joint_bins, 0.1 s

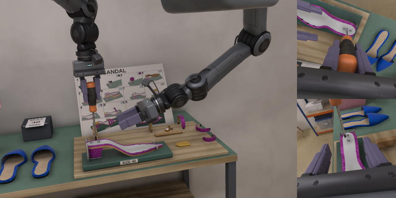R joints 16 38 -77 99 15 -2 -149, 389 10 151, 57 76 -33, 80 -60 -1, 68. L joints 94 19 -118 101 -64 -1 143, 438 88 251, 0 1 -100, 47 88 1, 30. Torso joints 663. Base. Camera -415 716 504, 67 -70 -25, -74 -67 -7

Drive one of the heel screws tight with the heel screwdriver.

130 121 127 118 125 123 129 184 128 128 128 128 128 128 127 72 128 128 128 128
